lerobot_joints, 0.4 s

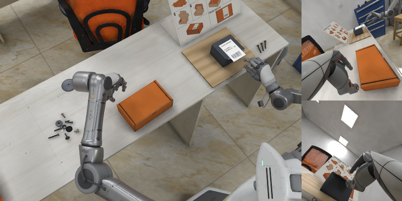R joints -3 82 -35 107 -83 -53 155, 569 -449 99, 93 2 -37, 37 1 93, 12, tips 15 30 135, 17 70 136, 6 47 80, -11 43 71. L joints 65 40 -35 79 91 -84 -23, 726 150 139, -13 -4 -99, -35 93 1, 31, tips 13 -18 134, 17 -84 135, 7 -47 80, -11 -44 71. Torso joints 575. Base. Camera 95 367 1302, 40 -24 -88, -53 -85 -1
{"right_j1.pos": -2.8, "right_j2.pos": 81.6, "right_j3.pos": -35.1, "right_j4.pos": 106.7, "right_j5.pos": -82.8, "right_j6.pos": -52.9, "right_j7.pos": 154.9, "right_grip.pos": 12, "right_thumb_x.pos": 15.2, "right_thumb_y.pos": 30.4, "right_thumb_z.pos": 134.6, "right_index_x.pos": 17.5, "right_index_y.pos": 70.1, "right_index_z.pos": 135.6, "right_middle_x.pos": 6.2, "right_middle_y.pos": 47.0, "right_middle_z.pos": 80.4, "right_ring_x.pos": -10.5, "right_ring_y.pos": 43.1, "right_ring_z.pos": 71.5, "left_j1.pos": 64.7, "left_j2.pos": 40.3, "left_j3.pos": -34.5, "left_j4.pos": 79.3, "left_j5.pos": 90.7, "left_j6.pos": -84.0, "left_j7.pos": -22.8, "left_grip.pos": 30, "left_thumb_x.pos": 13.3, "left_thumb_y.pos": -18.3, "left_thumb_z.pos": 134.2, "left_index_x.pos": 16.6, "left_index_y.pos": -83.5, "left_index_z.pos": 135.4, "left_middle_x.pos": 6.9, "left_middle_y.pos": -46.7, "left_middle_z.pos": 80.3, "left_ring_x.pos": -10.7, "left_ring_y.pos": -43.5, "left_ring_z.pos": 71.3, "t1.pos": 574.9, "forward.pos": 0.0, "left.pos": 0.0, "turn_left.pos": 0.0}

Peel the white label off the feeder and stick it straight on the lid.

{"right_j1.pos": -0.3, "right_j2.pos": 79.8, "right_j3.pos": -35.5, "right_j4.pos": 104.6, "right_j5.pos": -83.1, "right_j6.pos": -50.9, "right_j7.pos": 154.8, "right_grip.pos": 12, "right_thumb_x.pos": 14.8, "right_thumb_y.pos": 30.5, "right_thumb_z.pos": 134.5, "right_index_x.pos": 16.3, "right_index_y.pos": 70.2, "right_index_z.pos": 135.6, "right_middle_x.pos": 6.1, "right_middle_y.pos": 46.9, "right_middle_z.pos": 80.3, "right_ring_x.pos": -10.5, "right_ring_y.pos": 43.0, "right_ring_z.pos": 71.5, "left_j1.pos": 64.7, "left_j2.pos": 40.2, "left_j3.pos": -34.6, "left_j4.pos": 79.2, "left_j5.pos": 90.7, "left_j6.pos": -84.0, "left_j7.pos": -22.8, "left_grip.pos": 29, "left_thumb_x.pos": 13.4, "left_thumb_y.pos": -18.4, "left_thumb_z.pos": 134.3, "left_index_x.pos": 16.6, "left_index_y.pos": -83.7, "left_index_z.pos": 135.4, "left_middle_x.pos": 6.9, "left_middle_y.pos": -46.9, "left_middle_z.pos": 79.7, "left_ring_x.pos": -10.7, "left_ring_y.pos": -43.6, "left_ring_z.pos": 70.6, "t1.pos": 574.8, "forward.pos": 0.0, "left.pos": 0.0, "turn_left.pos": 0.0}
